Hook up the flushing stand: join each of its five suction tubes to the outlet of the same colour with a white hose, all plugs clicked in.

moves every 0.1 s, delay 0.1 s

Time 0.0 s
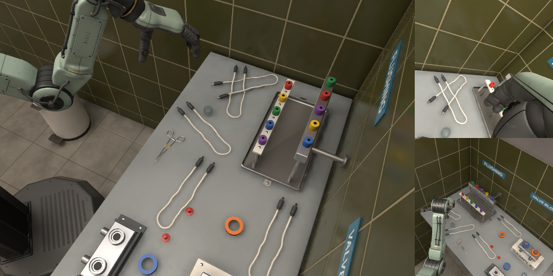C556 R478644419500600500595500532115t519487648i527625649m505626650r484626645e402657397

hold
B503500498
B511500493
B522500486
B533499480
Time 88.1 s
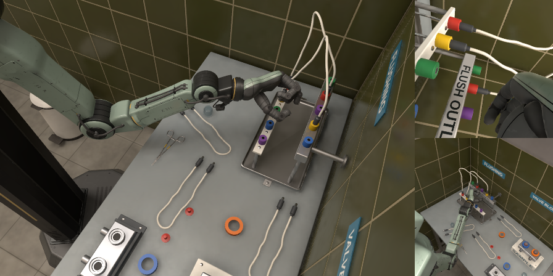C556 R563673393576533444564476573015t522532629i523581631m508552590r487548580e420689395

R459518514516505512500
R459523511518505514500
R460525510518505514500
R460525510519506515500
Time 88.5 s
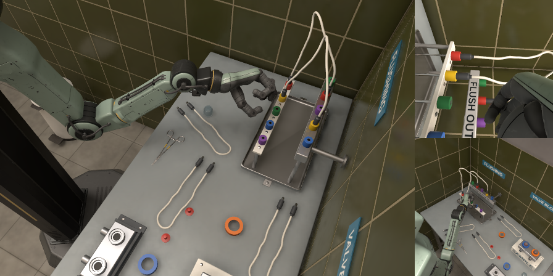C556 R545682400565557450573472563016t522532629i523581631m508552590r487548580e409692395

R460525511519506515500
R460525511519505515500
R460524510518505516500
R459524510518506516500
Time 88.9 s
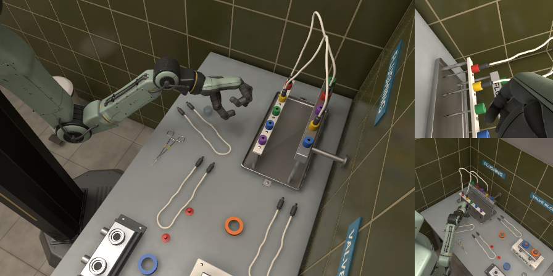C556 R527693405547581466583473548016t522532629i523581631m508552590r487548580e401694394

R459524511519506516500
R458523511519505516500
R458522510519505516500
R458523509518505517500
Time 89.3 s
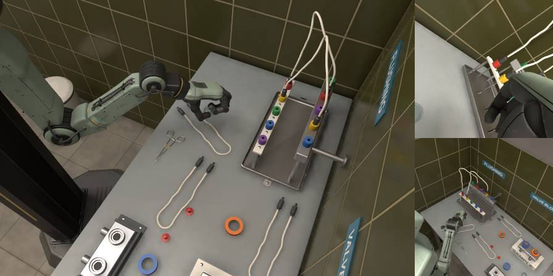C556 R507704410524596488592481535016t522532629i523581631m508552590r487548580e391695392

R458523509518505517500
R461522509517505515500
R466521509515504513500
R475519508511502510500
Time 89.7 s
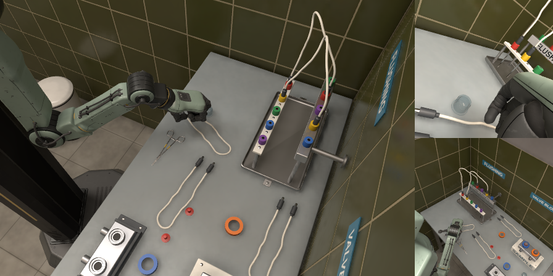C556 R489714415502599512597495525016t522532629i523581631m508552590r487548580e380695391

R485515508506501506500
R494509505
R499503502
hold
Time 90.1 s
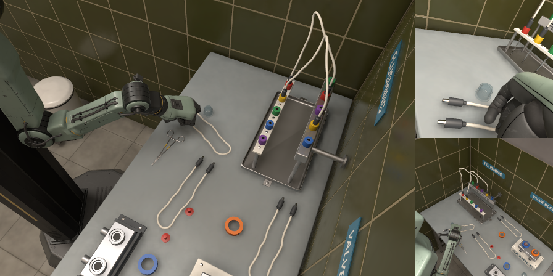C556 R483719419495598520597500523016t522532629i523581631m508552590r487548580e377695391

hold
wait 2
R500499501
hold
hold
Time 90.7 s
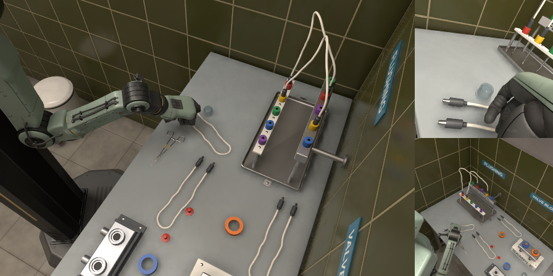C556 R483719419495598520597500523016t522532629i523581631m508552590r487548580e377695391

hold
R500503508503500501500
R501507515506500501500
R501512516510501502500
R500516513513501503500
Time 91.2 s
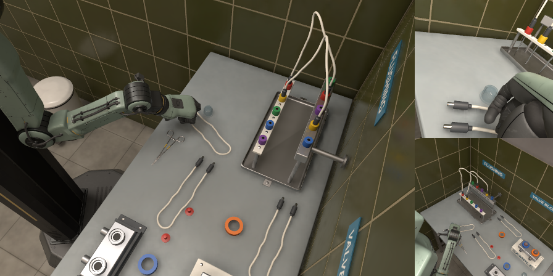C556 R483721423494596526597500523016t522532629i523581631m508552590r487548580e377695391

R499517510509500502500
R499514507503501500500
R498508507501506500500
R497502507500510500500
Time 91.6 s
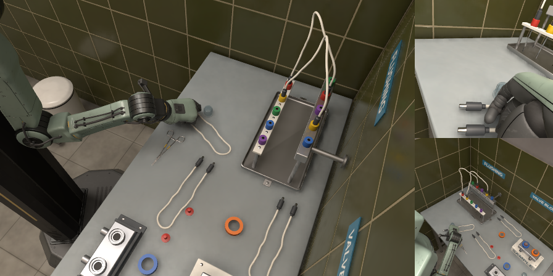C556 R483727428492593536598500521016t522532629i523581631m508552590r487548580e374695391

R497500506500508500500
R497500504
R497501501
R497500499t500502500i500498500
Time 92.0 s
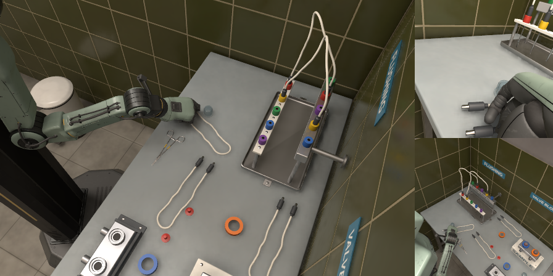C556 R482727430496593537599500512016t522532629i523581631m508552590r487548580e371695390

R498500498t500505500i500495500
hold
R502501499i501495500
R503501500i501495500
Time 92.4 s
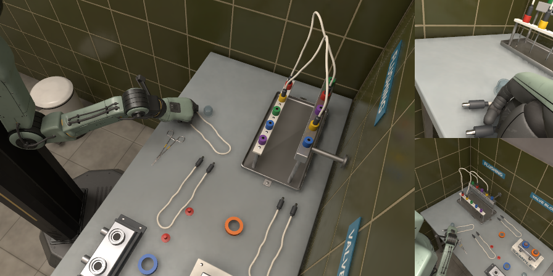C556 R481727430495593537599500512009t522536629i523577631m508552590r487548580e371695390

R503501500t500501500i501495500
R503501500t500502500i501495500
Rt500503500i500495500
Rt500503498i500495497m500500499r500500499
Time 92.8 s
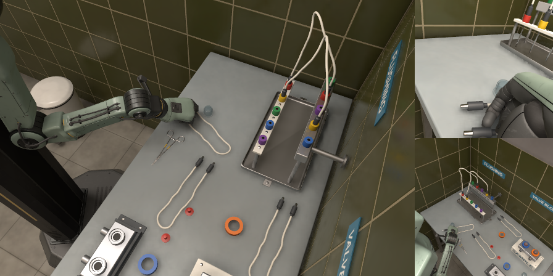C556 R482727429495593537599500512005t523538628i525571631m508552590r487548580e372695390

R500499501500497500500t501515493i502486491m500500497r500500497
R500497501500493500500t503525486i505478484m500500496r500500496
R501495500500485500500t503522488i504481488m500500496r500500496
R501495500500478500500t502519491i503483492m500500496r500500496
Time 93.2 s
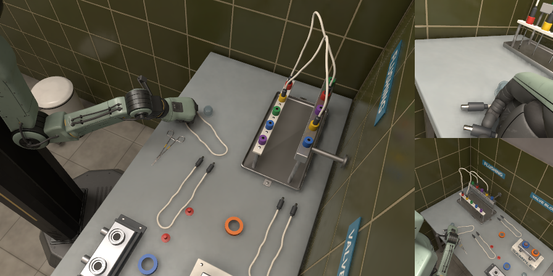C556 R482727430492593536598500520000t523541627i525568628m508552586r487548577e376695391

R502496500500476500500t501514493i502487494m500500496r500500497
R502498500500476500500t501517492i502484492m500500496r500500497
R501499500500480500500t502520489i504482489m500500496r500501497
R501499500500485500500t503523487i505479487m500500496r500501497
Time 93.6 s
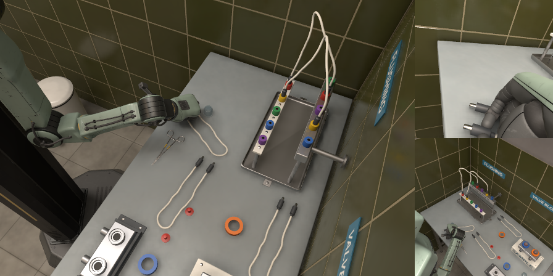C556 R482725430481593531585500553000t523541628i526568630m508552581r487548573e388695392

R501499500500491500500t503525484i503477484m500500496r500501497
Rt503522487i504480488m500500497r500501497
Rt502518490i503484491m500501497r500501497
Rt501514492i502487493m500501497r500501497
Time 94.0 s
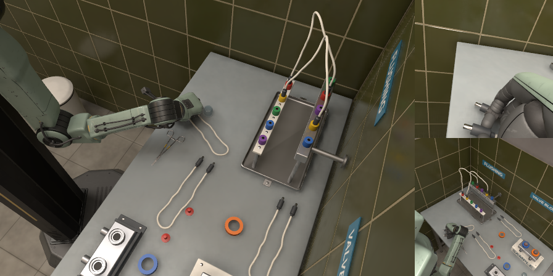C556 R482725429478593529579500562000t523541628i525568630m508552576r486550569e391695392

Rt501512493i501489494m500502498r500501498
Rm500501500r500502499
R500499500
R500495499
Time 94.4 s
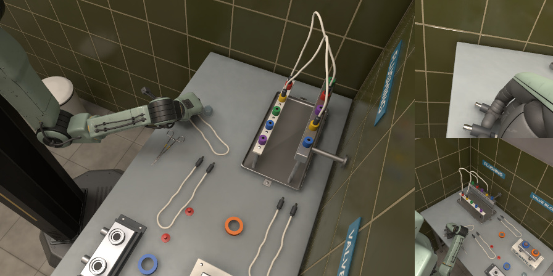C556 R482725429478593529579500562001t523541628i525568630m508554574r486552566e391695392

R502490498501500498500
R503485497501500497500
R504479496501500496500
R506469494501500495500
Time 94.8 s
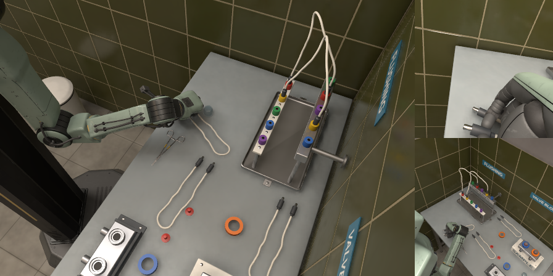C556 R483720428481593530579497562001t523541628i525568630m508554575r486552566e392695391

R508460491501500493500
R510452490501500492500t502514492i503487493m500500501r500499501
R511446489502500491500t502518490i503485491
R511444488502500490500t502520489i503482489
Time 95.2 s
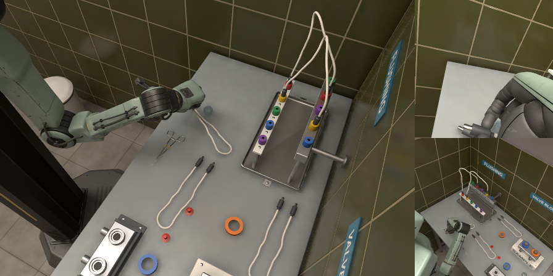C556 R487701425492595531578487561001t523541628i526568630m508554575r486552567e398695390

R511444488502500490500t503523487i502479487
R511444489501500490500t504525484i503477484
R511445489501500490500t504528482i505475482
R511445488502499490500
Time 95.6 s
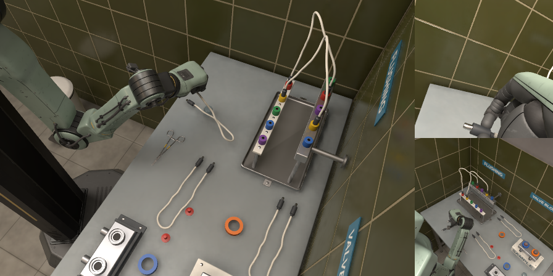C556 R493676420507594534575473560000t523541628i525568630m508554576r486551567e411692387

R511445488502499490500
R512445488502500491500
R511446490502499490500
R509455494501492488500
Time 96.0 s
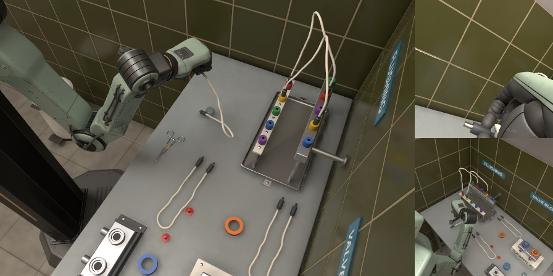C556 R498652414521591536569460560000t523542628i525568630m508554576r486551567e428685381

R508464500499486485500
R508466506496486481500
R508465512493490479500
R510467521489494480500
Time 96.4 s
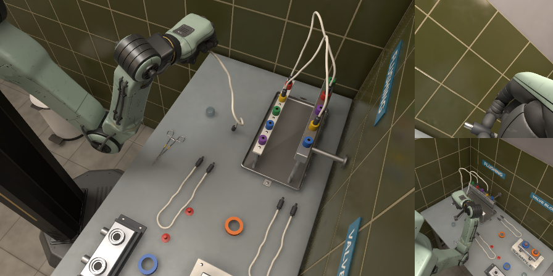C556 R503635415536585537546449572000t523542628i525568630m508554576r486551567e440678378

R512476527485496481500
R510505528484496483500
R506533526484497486500
R503546522483497492500
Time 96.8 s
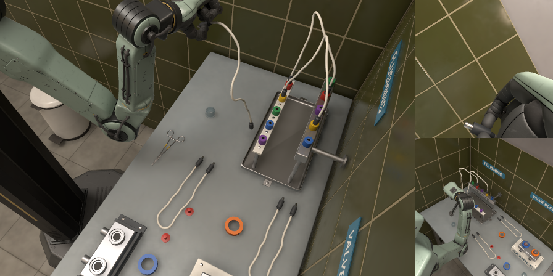C556 R508631426556580522527457586000t523542628i525568630m508554576r486551567e441679388

R502546518484498498500
R503536514489504503500
R503523510493510506500
R501514507496510505500
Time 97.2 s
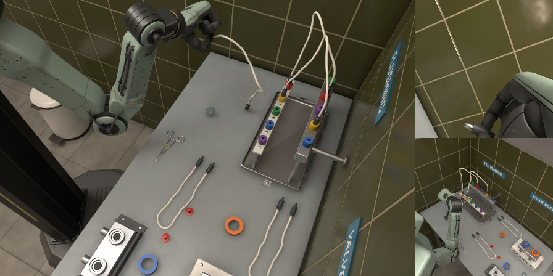C556 R510648432557582504529475592000t523542628i525568630m508554576r486551567e434683397

R500509504498508504500
R499504501500505502500t503525484i505476484
Rt503522487i505479487m500500498r500501499
Rt502518490i504483490m500501497r500501498
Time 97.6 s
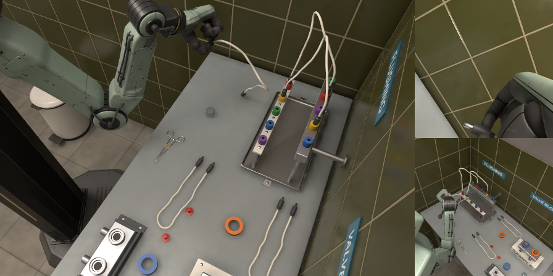C556 R510652433553585497540479589000t523542628i525568630m508554576r486551567e432684399

Rt501514492i503486492
Rt501512494i503489494
Rm500499501r500500501
hold
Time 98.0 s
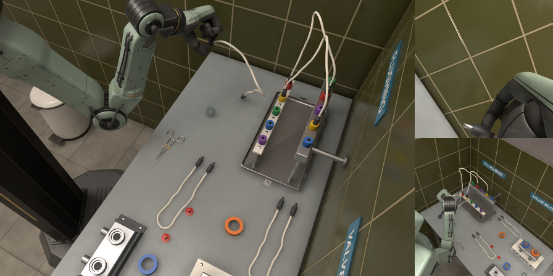C556 R510652433553585497540478589001t523541628i526568630m508555573r486552565e432684399

hold
hold
Rm500500501r500500501
hold
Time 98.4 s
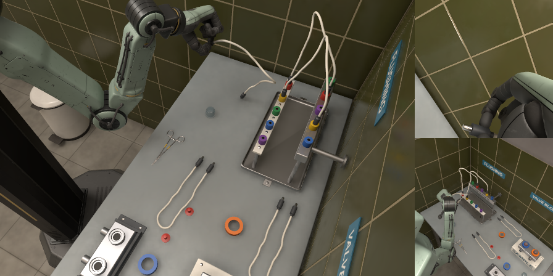C556 R510652433553585497539478589001t523541628i528568630m508554574r486552566e432684399

hold
hold
hold
hold
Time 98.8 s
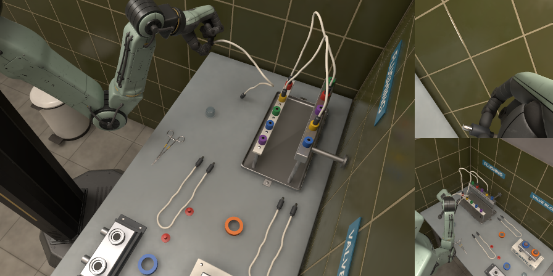C556 R510652433553585497539478589001t523541628i528568630m508554575r486552567e432684399

hold
hold
hold
hold
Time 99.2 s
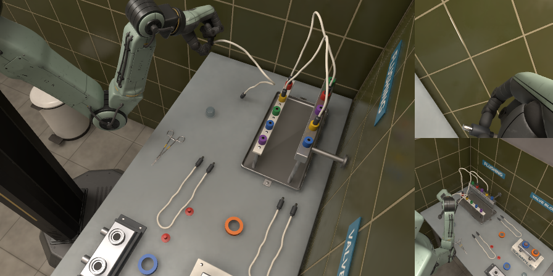C556 R510652433553585497539478589001t523541628i528568630m508554575r486552567e432684399

Rt503513493i499488493m500500501
hold
hold
Ri502489494
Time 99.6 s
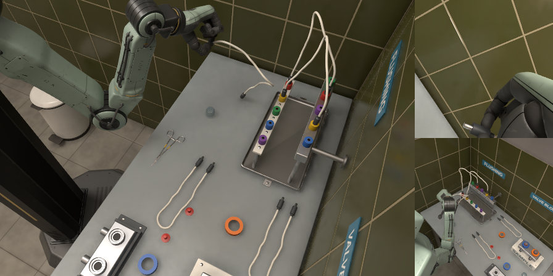C556 R510652433553585497539478589001t524541628i525568630m508554576r486552567e432684399

hold
hold
hold
hold
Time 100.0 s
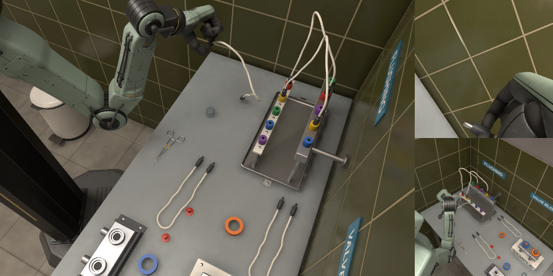C556 R510652433553585497539478589001t524541628i525568630m508554576r486552567e432684399

hold
hold
hold
hold
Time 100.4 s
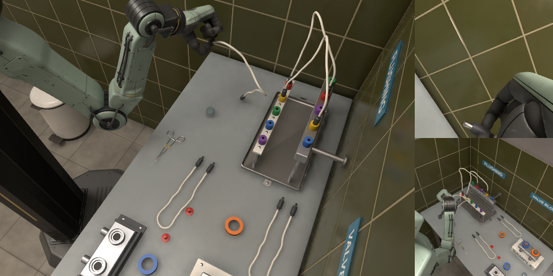C556 R510652433553585497539478589001t524541628i525568630m508554576r486552567e432684399

hold
hold
hold
hold
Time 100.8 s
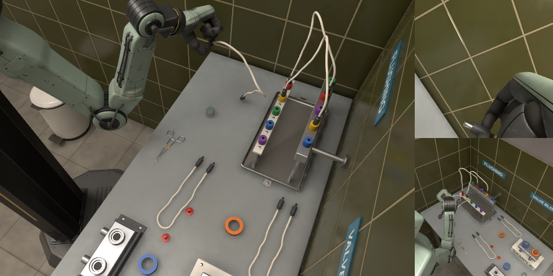C556 R510652433553585497539478589001t524541628i525568630m508554576r486552567e432684399

R507500504
R515500507
R524501505499500497500
R530503501497499493500t501514493i503487492
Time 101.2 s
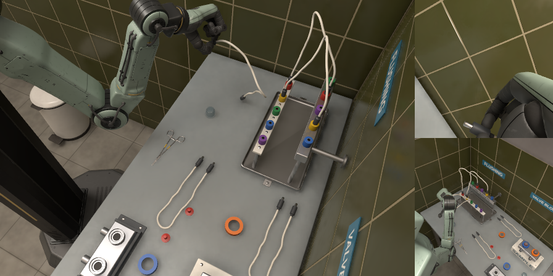C556 R514652435554584497539478589001t524541628i525568630m508554576r486552567e435682400

R535505493495499488500t501517491i503485490
R537508485493499483500t502520489i504482488
R536512479492499480500t502523487i502479486
R535515475491499478500t503525485i503477484
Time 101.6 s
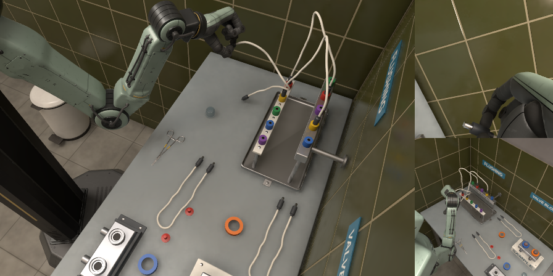C556 R530654431569572491534479592001t524541627i525568630m508554576r486552567e431684398

R535517473490500478500t504527483i506475482
R534520473490501480500
R533523473489501481500
R532527475489502481500
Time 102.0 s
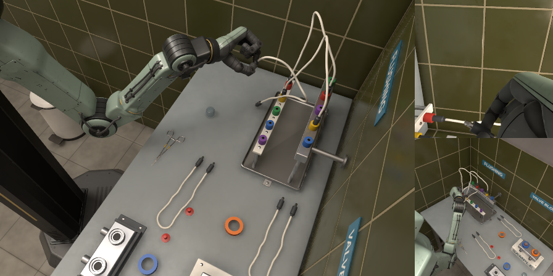C556 R547661419586547482528484595000t524542627i525568630m508554576r486552567e423688394

R530530478489503482500
R527533482490503484500
R521534487493503487500
R515532491495503492500
